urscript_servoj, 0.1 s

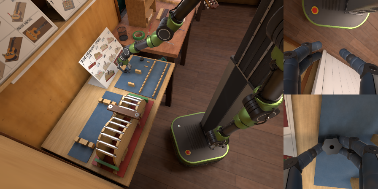R joints 30 27 32 24 -21 147, 560 -482 831, 0 1 -100, -95 30 0, 27, tips 0 -22 144, 12 23 146, -12 21 146. L joints -3 -17 40 2 -63 1, 35 220 661, 0 0 -100, -100 0 0, 34, tips 0 26 146, 12 -25 147, -12 -25 147. Torso joints 841. Base. Camera 483 480 1846, -1 -56 -83, -98 17 -10
servoj([0.5304, 0.4701, 0.5533, 0.4250, -0.3673, 2.5711]) # right
rq_move(200) # right
set_thumb([0.000, -0.022, 0.144]) # right
set_index([0.012, 0.023, 0.146]) # right
set_middle([-0.012, 0.021, 0.146]) # right
servoj([-0.0478, -0.2987, 0.7005, 0.0326, -1.1009, 0.0236]) # left
rq_move(187) # left
set_thumb([0.000, 0.026, 0.146]) # left
set_index([0.012, -0.025, 0.147]) # left
set_middle([-0.012, -0.025, 0.147]) # left
set_torso([0.841])
set_base([0.000, 0.000, 0.0000])

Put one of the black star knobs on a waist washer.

servoj([0.5212, 0.3886, 0.7526, 0.3538, -0.4847, 2.6383]) # right
rq_move(231) # right
set_thumb([0.000, -0.006, 0.139]) # right
set_index([0.012, 0.009, 0.142]) # right
set_middle([-0.012, 0.007, 0.142]) # right
servoj([-0.0444, -0.2990, 0.7005, 0.0302, -1.1004, 0.0220]) # left
rq_move(186) # left
set_base([0.000, 0.000, 0.0006])
